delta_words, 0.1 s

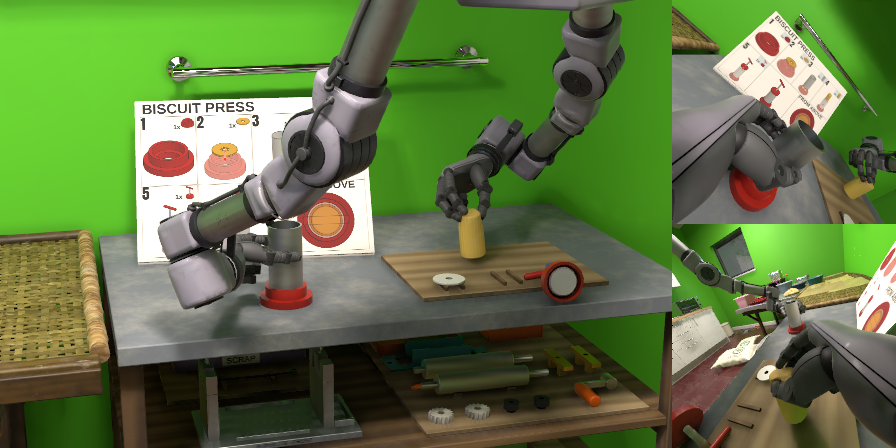R 226 489 1847, 12 58 -81, -96 -14 -24, 20, tips 15 29 124, 22 63 125, 5 66 125, -11 40 62, -27 38 56. L -90 506 1677, 82 17 55, 55 0 -83, 47, tips 15 -15 125, 23 -77 126, 5 -77 125, -12 -42 56, -28 -40 51. Base. Camera 1349, 0 27 96, 100 1 0

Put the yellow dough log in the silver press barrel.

R left 20 up 23 near 8 tipaway 0 close 15t500507499i500497499m500496498r500500497l500500499 L tipaway 0 close 15t505456485i498523495m500523493r500500501l500500500
